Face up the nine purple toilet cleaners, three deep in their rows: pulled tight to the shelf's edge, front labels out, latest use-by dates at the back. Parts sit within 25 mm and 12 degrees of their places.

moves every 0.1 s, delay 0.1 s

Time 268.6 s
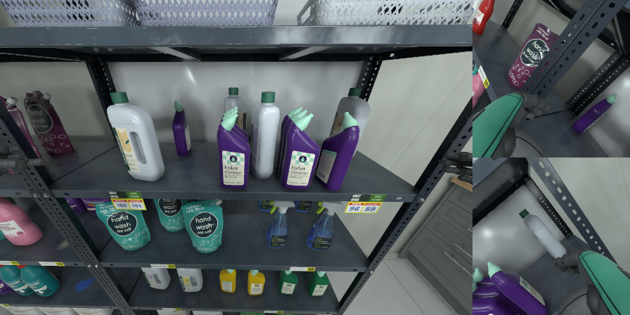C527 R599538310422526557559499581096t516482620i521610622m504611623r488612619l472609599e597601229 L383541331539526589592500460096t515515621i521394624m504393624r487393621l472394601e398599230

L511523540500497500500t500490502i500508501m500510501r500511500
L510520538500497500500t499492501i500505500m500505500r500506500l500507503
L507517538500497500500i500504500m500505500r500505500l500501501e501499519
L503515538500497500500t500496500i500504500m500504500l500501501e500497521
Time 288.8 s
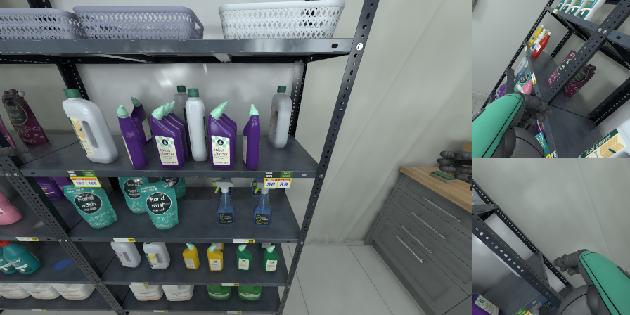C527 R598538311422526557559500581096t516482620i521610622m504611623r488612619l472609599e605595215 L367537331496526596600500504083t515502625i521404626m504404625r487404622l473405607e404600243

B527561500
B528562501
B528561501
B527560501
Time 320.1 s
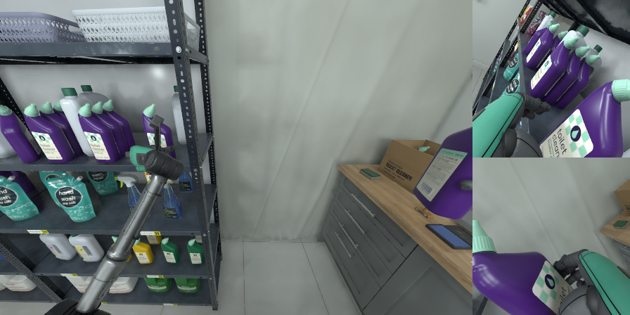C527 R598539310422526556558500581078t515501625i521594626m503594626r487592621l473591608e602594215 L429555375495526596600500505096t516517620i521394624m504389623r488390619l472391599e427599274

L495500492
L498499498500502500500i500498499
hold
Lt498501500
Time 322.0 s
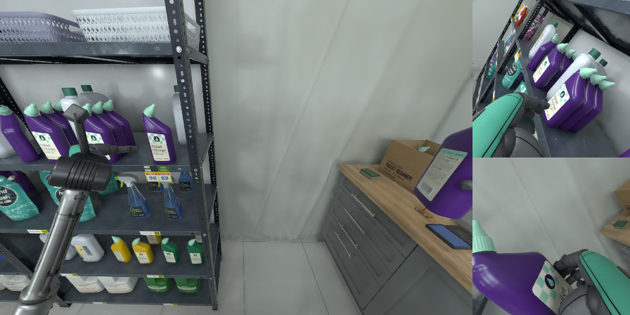C527 R598539310422526556558500581078t515501625i521594626m503594626r487592621l473591608e602594215 L408546354503526596600500497096t515517620i521390622m504389622r488388619l472391599e412601261

L488499489500500500500
hold
hold
hold
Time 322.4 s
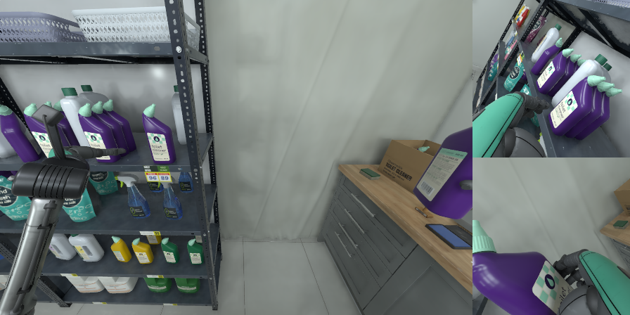C527 R598539310422526556558500581078t515501625i521594626m503594626r487592621l473591608e602594215 L404546350503526596600500497096t515517620i521390622m504389622r488388619l472391599e410602255

hold
hold
B500501500
B500505500
B501510500
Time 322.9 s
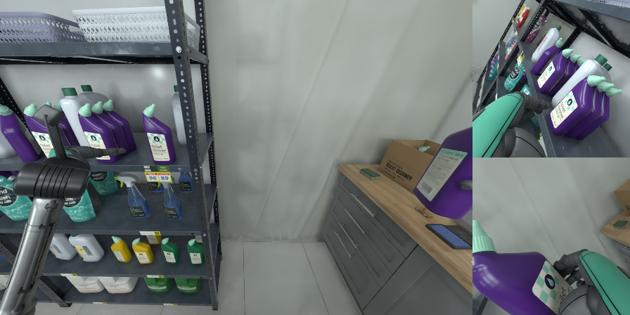C527 R598539310422526556558500581078t515501625i521594626m503594626r487592621l473591608e602594215 L404546350503526596600500497096t515517620i521390622m504389622r488388619l472391599e410602256

B502515500
L495501500500500500500 B503520500
B503525500
B503530500
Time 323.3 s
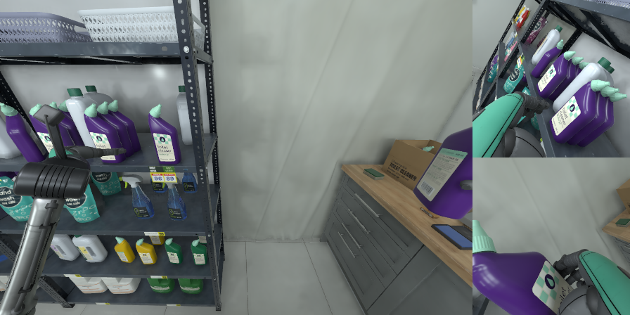C527 R598539310422526556558500581078t515501625i521594626m503594626r487592621l473591608e603594215 L404545350503526596600500497096t515517620i521390622m504389622r488388619l472391599e411602255

B504535500
B505539500
B505543500
B505546500
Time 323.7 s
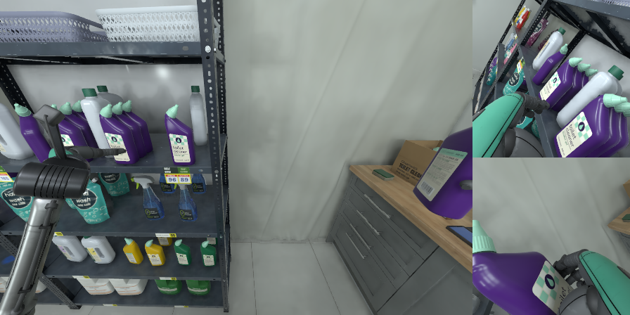C527 R598539310422526556558500581078t515501625i521594626m503594626r487592621l473591608e603594215 L404545350503526596600500497096t515517620i521390622m504389622r488388619l472391599e412602255

B506550500
B506553500
B506556500
B507559499
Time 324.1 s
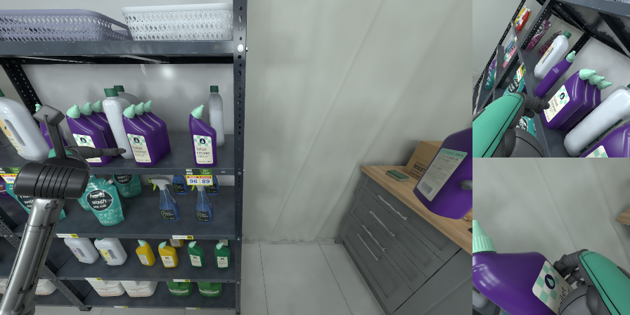C527 R598539310422526556558500581078t515501625i521594626m503594626r487592621l473591608e604594214 L404546350503526596600500497096t515517620i521390622m504389622r488388619l472391599e413602255

B507561499
B507562500
B507563500
B508565500
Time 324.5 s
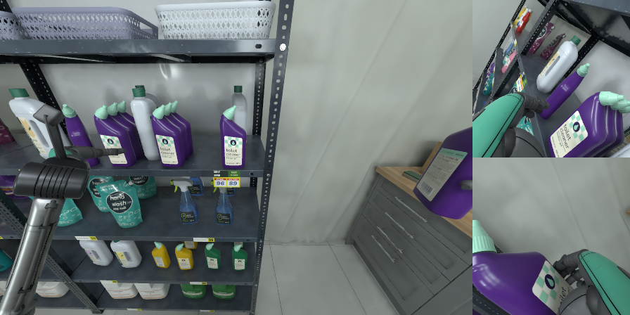C527 R598539310422526556558500581078t515501625i521594626m503594626r487592621l473591608e605594214 L404546350503526596600500497096t515517620i521390622m504389622r488388619l472391599e414602255

L500500500 B507565500
B507565500
B507564500
B508563500
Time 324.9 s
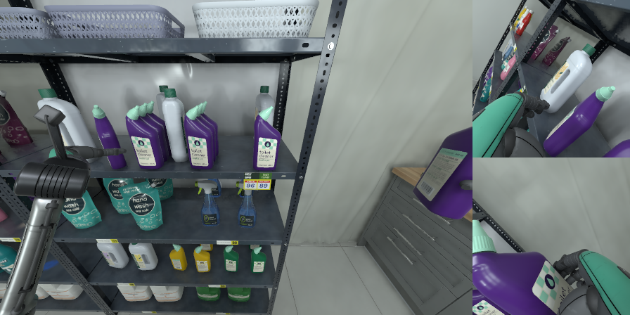C527 R598539310422526556558500581078t515501625i521594626m503594626r487592621l473591608e605594214 L404546351503526596600500497096t515517620i521390622m504389622r488388619l472391599e414602255

B507562500
B507561500
B507558500
B507556500
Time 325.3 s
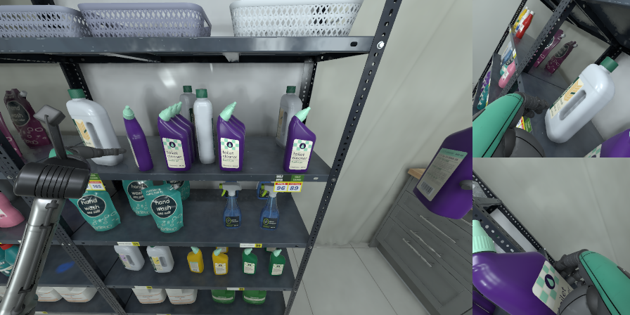C527 R598539310422526556558500581078t515501625i521594626m503594626r487592621l473591608e605594214 L404546351503526596600500497096t515517620i521390622m504389622r488388619l472391599e413602255

B506553500
B505550500
B505546500
B505542499
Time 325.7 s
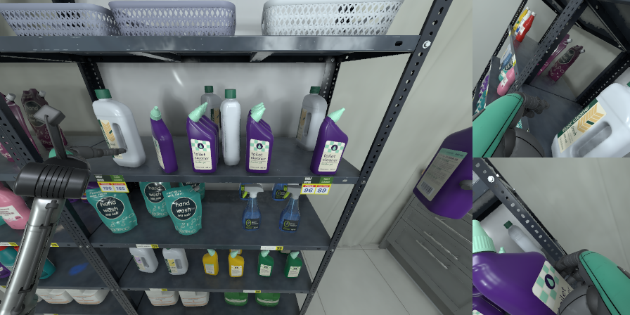C527 R598539310422526556558500581078t515501625i521594626m503594626r487592621l473591608e605594214 L404546351503526596600500497096t515517620i521390622m504389622r488388619l472391599e413602255

B505538499
B504534500
B503529501
B502524500
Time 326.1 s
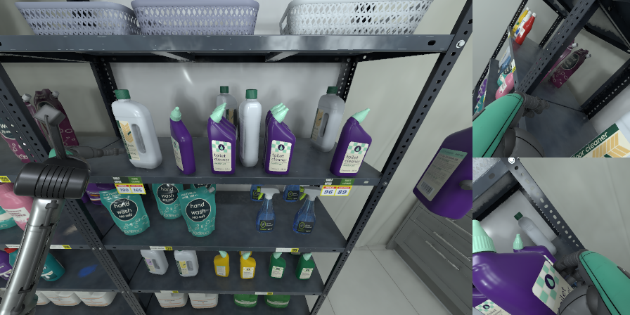C527 R598539310422526556558500581078t515501625i521594626m503594626r487592621l473591608e604594214 L404546351503526596600500497096t515517620i521390622m504389622r488388619l472391599e412602255

B502519500
B502514500
B501509500
hold
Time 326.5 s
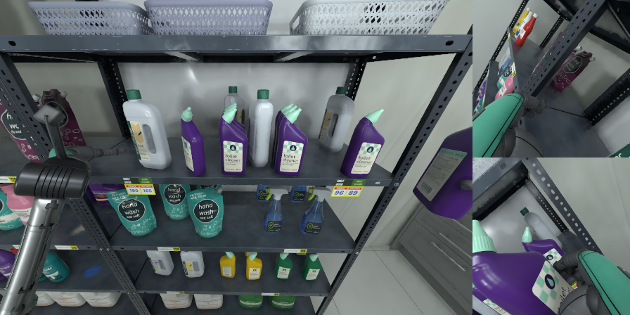C527 R598539310422526556558500581078t515501625i521594626m503594626r487592621l473591608e603594215 L404546351503526596600500497096t515517620i521390622m504389622r488388619l472391599e411602256

hold
hold
hold
hold
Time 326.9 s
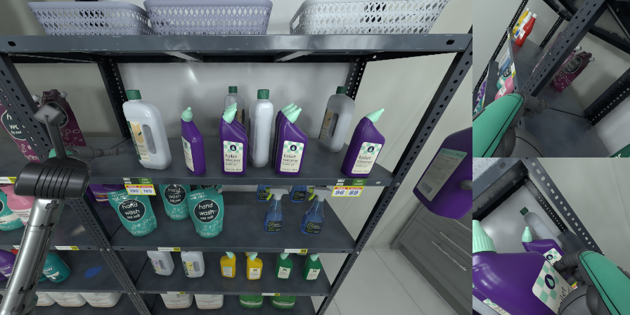C527 R598539310422526556558500581078t515501625i521594626m503594626r487592621l473591608e601594215 L404546351503526596600500497096t515517620i521390622m504389622r488388619l472391599e410602256

hold
R500505506500504500500 L495498501501504500500
R503512514500508500500 L493495502502508500500
R505521522500513500500 L491494500505511499500
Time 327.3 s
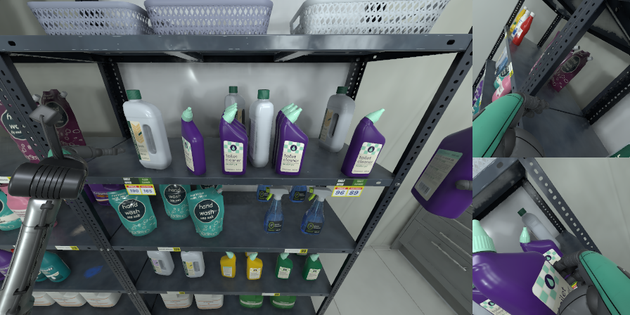C527 R598541312424526559561500579078t515501625i521594626m503594626r487592621l473591608e601595214 L403545351506525596600500493096t515517620i521390622m504389622r488388619l472391599e410602255

R507527527500516500500 L489495498507513499500
R507528530500518500500 L489494494507515498500
R507524532500519500500 L489493490505516498500
R505517531500519500500 L491493486503516499500e486496476
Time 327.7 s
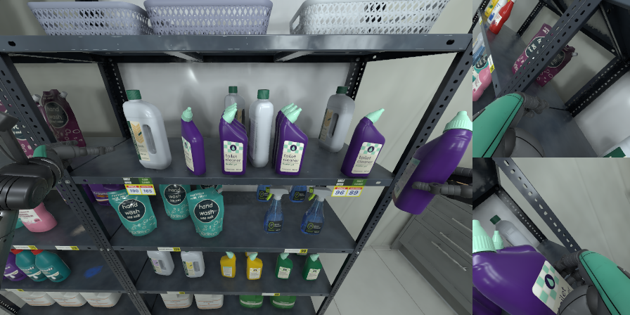C527 R602552325440526575578500563078t515501625i521594626m504594626r487592621l473591608e597598212 L400542350526517595596500473096t515517620i521390622m504389622r488388619l472391599e408603248

R504512530500519500500 L492493482501517500500
R503506527500519500500 L495494478499517500500
R501501524500519500500 L497496475497517501500
R498496520500519500500 L499497473495517503500
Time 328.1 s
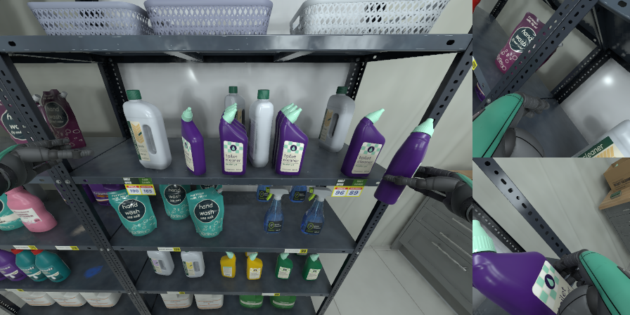C527 R605557338462526589592500539078t515501625i521594626m504594626r487592621l473591608e595601220 L398540341549517586587500451096t515517620i521390622m504389622r488388619l472391599e402601238

R496493516500519500500 L501497470495517503500
R494491511500517500500 L503497468496517503500
R493492507500515500500 L504496467497517503500
R494494504500512500500 L504495467498516502500
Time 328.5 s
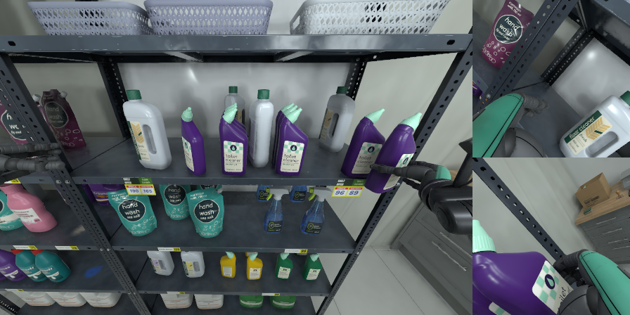C527 R604555344486526596599500514078t515501625i521594626m504594626r487592621l473591608e591604234 L400539328567525570573500431096t515517620i521390622m504389622r488388619l472391599e398599231

R495496502500509499500 L503495470499514500500
L503497476500512500500
R499498499500501500500 L502498482500510500500
L501499489
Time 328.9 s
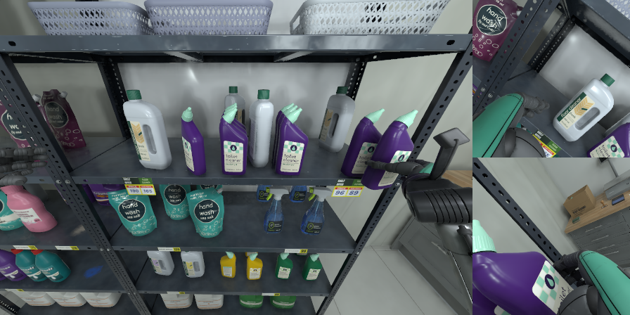C527 R603554346497526596600500503078t515501625i521594626m504594626r487592621l473591608e589604241 L401538316578526556558501419096t515517620i521390622m504389622r488388619l472391599e398599229

hold
hold
hold
hold
